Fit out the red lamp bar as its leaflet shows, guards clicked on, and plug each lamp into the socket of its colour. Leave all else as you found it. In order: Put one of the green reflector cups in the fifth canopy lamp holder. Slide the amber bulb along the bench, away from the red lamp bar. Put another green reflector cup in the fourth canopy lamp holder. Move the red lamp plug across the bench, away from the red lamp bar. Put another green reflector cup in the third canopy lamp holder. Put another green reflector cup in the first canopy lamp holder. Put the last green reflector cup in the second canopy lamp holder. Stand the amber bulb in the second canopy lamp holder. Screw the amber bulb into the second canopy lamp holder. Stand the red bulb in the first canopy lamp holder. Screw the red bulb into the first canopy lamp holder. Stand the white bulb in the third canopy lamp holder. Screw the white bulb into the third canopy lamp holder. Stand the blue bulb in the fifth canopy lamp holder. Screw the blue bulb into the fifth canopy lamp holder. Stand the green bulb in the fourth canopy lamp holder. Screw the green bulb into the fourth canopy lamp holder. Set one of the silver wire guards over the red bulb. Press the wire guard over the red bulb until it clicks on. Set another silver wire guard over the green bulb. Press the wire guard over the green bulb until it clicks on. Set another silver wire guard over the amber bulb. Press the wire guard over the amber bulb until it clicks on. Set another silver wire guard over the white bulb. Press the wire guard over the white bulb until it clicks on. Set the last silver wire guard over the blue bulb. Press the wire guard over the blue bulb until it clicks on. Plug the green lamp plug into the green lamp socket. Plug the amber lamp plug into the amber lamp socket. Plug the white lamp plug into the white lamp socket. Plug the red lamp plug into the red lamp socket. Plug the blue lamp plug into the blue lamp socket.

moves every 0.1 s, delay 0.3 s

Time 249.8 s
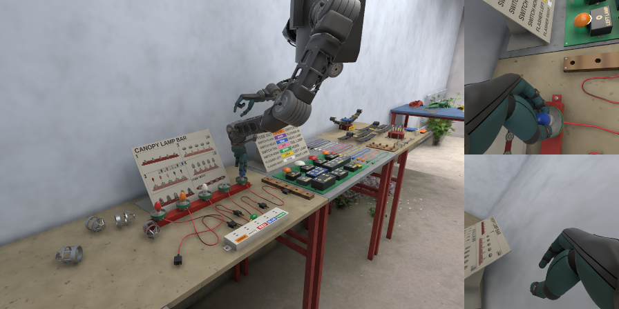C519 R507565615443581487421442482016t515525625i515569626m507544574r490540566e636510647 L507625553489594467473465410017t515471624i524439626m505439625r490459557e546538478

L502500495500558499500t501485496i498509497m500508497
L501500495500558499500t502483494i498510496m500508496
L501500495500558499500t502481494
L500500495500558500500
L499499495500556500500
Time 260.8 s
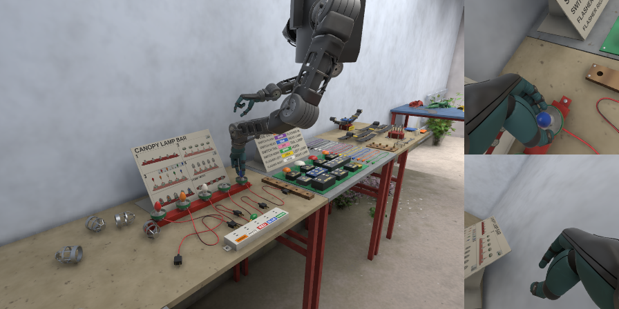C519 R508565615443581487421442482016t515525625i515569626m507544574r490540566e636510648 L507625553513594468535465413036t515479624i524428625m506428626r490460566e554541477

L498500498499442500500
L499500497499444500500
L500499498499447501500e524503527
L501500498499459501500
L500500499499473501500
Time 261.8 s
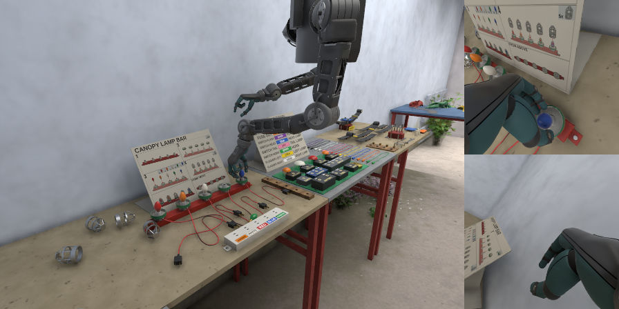C519 R508565615443581487421442482016t515525625i515569626m507544574r490540566e636510647 L506625552532594511589466531036t515479624i524428625m506428626r490460566e578547494

hold
Lt500495500i500505500m500505500
hold
Li500505500m500506500
Lt500496500i500505500m500506500
Li500505500m500505500
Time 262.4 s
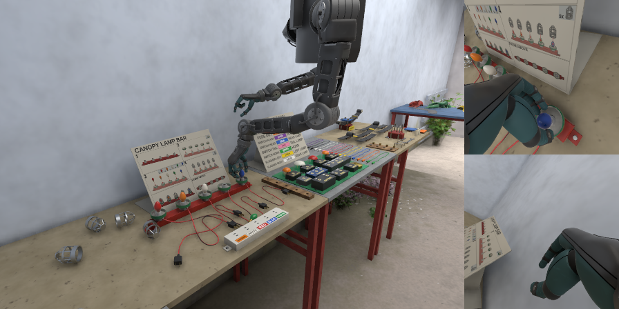C519 R508565615443581487421442482016t515525625i515569626m507544574r490540566e636510647 L507625552532594511589466531031t515476624i524430625m506430626r490460566e578547494

Lt500496500i500505500m500506500
Lt500501500i500505500m500501499
Lt500495499i499502499m500503498
Lt501485496i499506498m500507497r500500498
Lt502476492i498509496m500511495r500500497
Lt501482495i499508498m500509497
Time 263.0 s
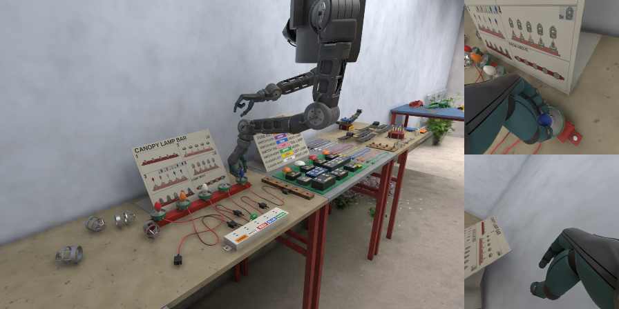C519 R507565615443581487421442482016t515525625i515569626m507544574r490540566e636510647 L506625552532594511589466531022t515474625i524437626m506436626r490460566e578547494

Li498509497m500510496r500500497
Lr500500497
hold
L500500500500504500500t502482495r500500497
L500500501500511500500
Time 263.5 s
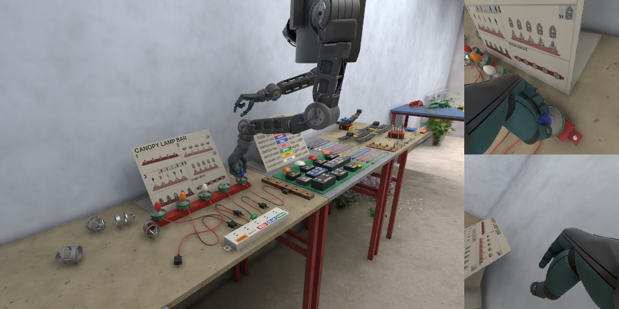C519 R508565615443581487421442482016t515525625i515569626m507544574r490540566e636510648 L507625552532594511589466531019t515471624i524438625m507437625r490460562e578547494

L500500502500523500500r500499497
L500500503500537500500
L501500504500548499500
L502500504500553499500t501482495r500499499
L503500503500555499500e468493474
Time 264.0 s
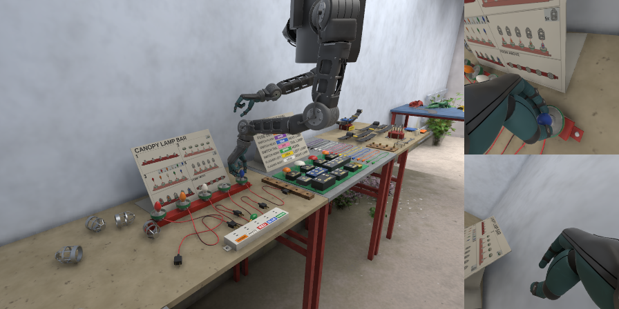C519 R508565615443581487421442482016t515525625i515569626m507544574r490540566e636510647 L506625552533594504593466512019t516471624i524438625m507437625r490459558e577547491

L504500503501556499500
L504500502501556499500t500482494r499499499
L505500501501556499500t501479493i499511497m499512496
L505500500500556499500t501477492i498512496m499513495
L505500500500556499500t501476491i498513496m499514494
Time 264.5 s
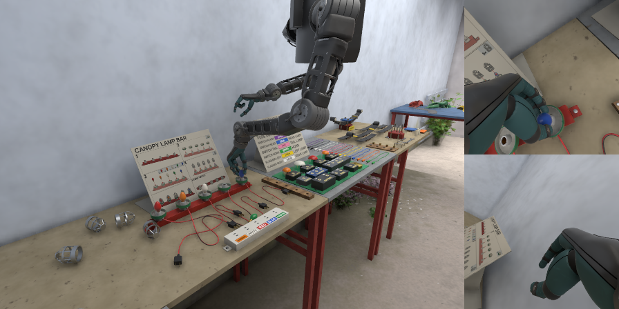C519 R507565615443581487421442482016t515525625i515569626m507544574r490540566e636510648 L506625553523594475565465432019t516471624i524437625m507437625r490458557e563544479

L505501499500555499500
L505500498500555499500
L504500497500556499500
L504500497500556499500
L503500496500556499500
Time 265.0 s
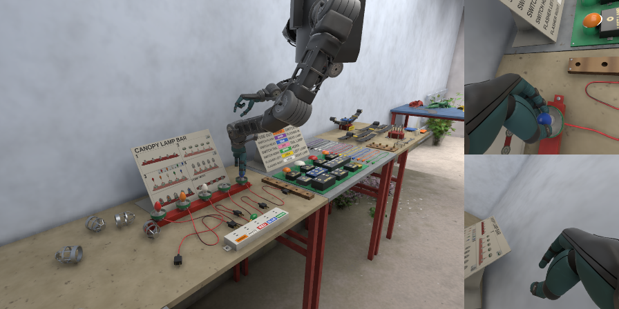C519 R507565615443581487421442482016t515525625i515569626m507544574r490540566e636510647 L507625553493594466482465408018t516470624i524438625m506437626r489457556e548538477

L503500496500556499500
L502500495500556499500
L501500495500556500500
L501500495500556500500
L500500495500556500500
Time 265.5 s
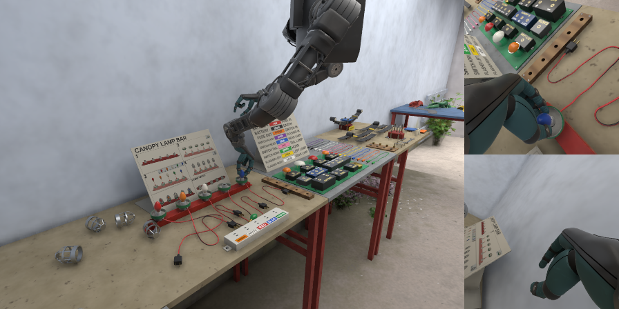C519 R507565615443581487421442482016t515525625i515569626m507544574r490540566e636510647 L507625553468594486414465463018t515471624i524438625m506438625r489457556e537533482

L499500495500554499500
L499500496500552499500t501475491i498511496m500511495
L498500496500545500500
L498500496500533500500t494475491m500508496
L498501498500520500500
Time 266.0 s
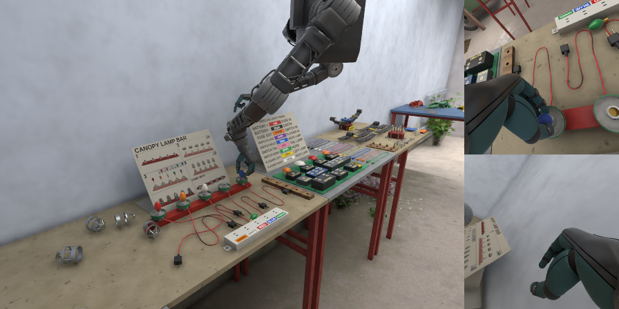C519 R508565615443581487421442482016t515525625i515569626m507544574r490540566e636510647 L508625553471594518420466549017t520471624i524439625m505440625r489457556e531528487

L500501500t491475491i499509497
hold
Lt489476491
hold
Lt488476491
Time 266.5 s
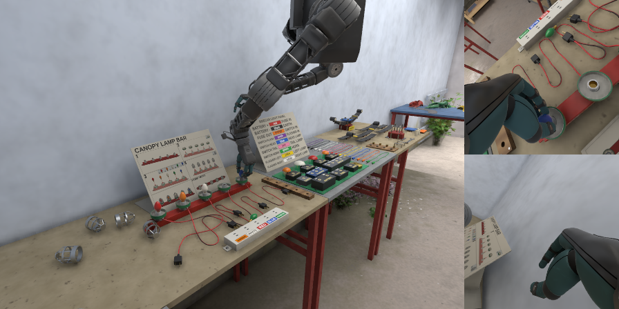C519 R507565615443581487421442482016t515525625i515569626m507544574r490540566e636510647 L507625552481594528446466577015t523470624i524440625m505440625r489457556e528526488

Rt500496501i500505501m499500504
Rt500485502i500517502m499503520 Lt487476490i499508497
Rt500473501i505525502m497528545
Rt500470498i508530498m498552546 Lt486476490
Rt501479497i506521496m499557529 L502501500
Rt500487497i505512497m503539508
Rm503518500
Li499506498
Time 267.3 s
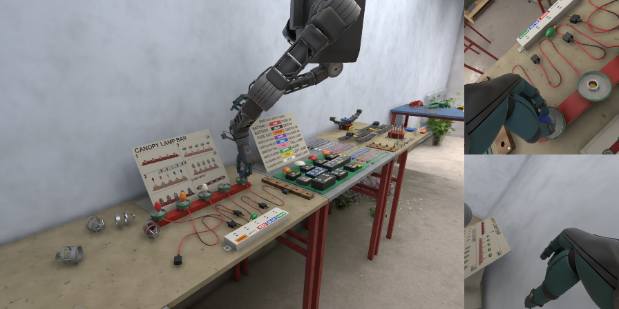C519 R507565615443581487421442482064t515501626i519594627m504566617r490540566e636510648 L507625552481594528446466577014t522470624i524441624m505440625r489457556e528526488

hold
Lt494483494i499505498m501507497
Lt496494498i499502499m500503499
Lt500501500i500499500m500499500
Lt499503500i500497500m500496500
Lt499504500i500495500m500494500
Lt495511500i500485501m500484501r500502504
